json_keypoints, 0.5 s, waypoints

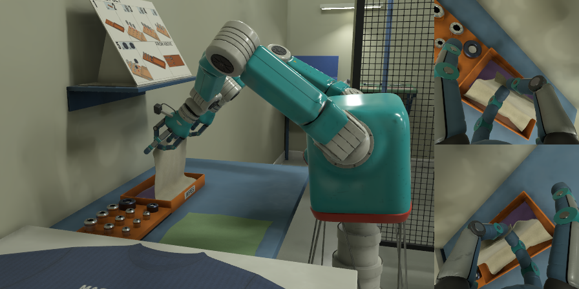R 581 -56 197, 71 1 -71, -71 -1 -71, 0, tips 0 -7 120, 76 0 122, 0 5 119, -75 0 122. L 577 154 196, 70 1 -71, 71 2 70, 0, tips 0 8 120, 75 0 122, 0 -4 118, -76 0 122. Base. Camera -11 1328 488, 32 -92 -22, -95 -32 -1
{"right": {"points": [496.5, -57.7, 282.1, 588.2, -56.1, 204.1, 574.0, -56.4, 190.0], "thumb": [0.0, -6.8, 119.9], "index": [75.9, 0.0, 121.7], "middle": [0.0, 5.0, 118.9], "ring": [-75.2, 0.0, 122.1]}, "left": {"points": [492.7, 152.7, 281.8, 584.1, 154.1, 203.4, 569.8, 153.8, 189.3], "thumb": [0.0, 8.3, 120.3], "index": [75.2, 0.0, 121.8], "middle": [0.0, -3.9, 118.4], "ring": [-75.8, 0.0, 121.6]}, "base": [0.0, 0.0, 0.000]}

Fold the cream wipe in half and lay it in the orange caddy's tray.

{"right": {"points": [517.8, -57.0, 262.8, 609.7, -55.8, 185.0, 595.5, -56.0, 170.8], "thumb": [0.0, -0.1, 115.8], "index": [75.5, 0.0, 121.8], "middle": [0.0, -5.4, 112.0], "ring": [-74.9, 0.0, 122.2]}, "left": {"points": [514.2, 153.6, 262.1, 605.8, 154.7, 183.9, 591.5, 154.4, 169.8], "thumb": [0.0, 1.4, 116.0], "index": [75.3, 0.0, 121.7], "middle": [0.0, 4.1, 113.1], "ring": [-75.2, 0.0, 121.4]}, "base": [0.5, 0.0, 0.000]}
